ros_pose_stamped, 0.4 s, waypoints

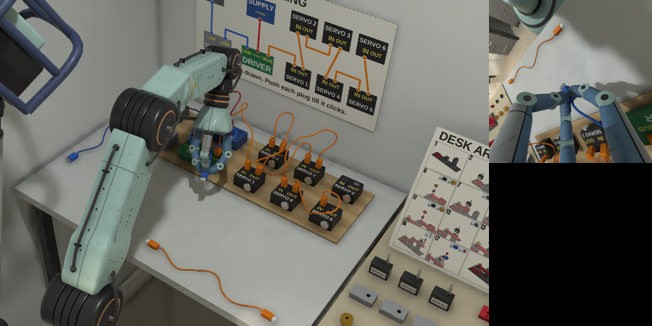R 431 36 116, -47 -19 -86, 80 32 -50, 8, tips 0 -11 139, 13 -3 144, -12 -3 143. Base. Camera -564 -673 1152, 66 40 -64, 56 -83 5
pose: {position: {x: 0.4307, y: 0.0362, z: 0.1163}, orientation: {x: -0.542, y: -0.799, z: 0.217, w: 0.144}}
gripper: {position: 0.0085}
thumb: {thumb_x: 0.0000, thumb_y: -0.0109, thumb_z: 0.1395}
index: {index_x: 0.0134, index_y: -0.0030, index_z: 0.1437}
middle: {middle_x: -0.0118, middle_y: -0.0029, middle_z: 0.1432}
base: {forward: 0.0000, left: 0.0000, turn_left: 0.000}

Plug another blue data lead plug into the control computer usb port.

pose: {position: {x: 0.4594, y: 0.0856, z: 0.1582}, orientation: {x: -0.588, y: -0.799, z: 0.106, w: 0.067}}
gripper: {position: 0.0167}
thumb: {thumb_x: 0.0000, thumb_y: -0.0037, thumb_z: 0.1358}
index: {index_x: -0.0206, index_y: -0.0089, index_z: 0.1189}
middle: {middle_x: 0.0210, middle_y: -0.0100, middle_z: 0.1185}
base: {forward: -0.0001, left: 0.0001, turn_left: 0.000}
